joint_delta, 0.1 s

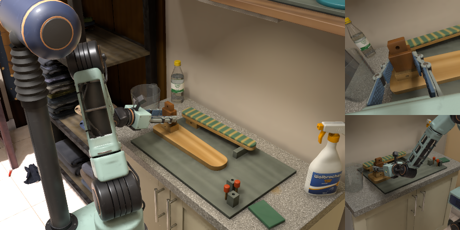R joints -75 33 -15 121 -103 54 155, 484 361 97, 94 -1 -33, -1 -100 -1, 53. Torso joints 277. Base. Camera -314 -647 865, 54 66 -51, 77 -64 -1

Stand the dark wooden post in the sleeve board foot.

R502502501499502494497490 B500500500
